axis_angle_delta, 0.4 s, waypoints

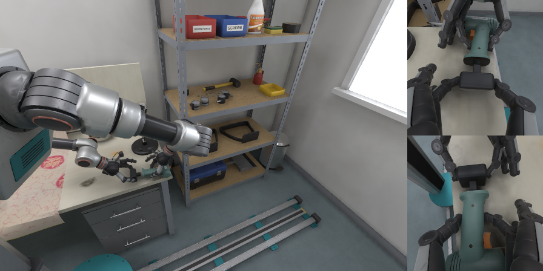R 416 -297 29, -19 61 -77, 96 29 0, 35, tips 0 -31 144, 23 79 145, 0 22 146, -23 79 145. L 388 -200 36, 22 -67 -71, -95 -30 0, 55, tips 0 39 145, 23 -78 145, 0 -33 146, -23 -80 144. Base. Camera -290 -549 798, 80 -2 -60, -1 -100 3

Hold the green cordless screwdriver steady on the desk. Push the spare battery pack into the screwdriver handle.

right position: 0.0 0.0 0.1; rotation: -0.74 -0.62 0.26 0.2; gripper: 2.0; thumb: 0.0 3.1 -1.2; index: 0.0 0.1 0.0; middle: 0.0 -4.5 -2.7; ring: 0.0 0.1 0.0
left position: 0.2 -0.4 0.0; rotation: -0.01 0.00 1.00 0.7; gripper: 4.0; thumb: 0.0 -3.3 -1.0; index: 0.0 -0.1 0.0; middle: 0.0 4.6 -2.1; ring: 0.0 0.1 0.0
base: 0.0 0.0 0.0
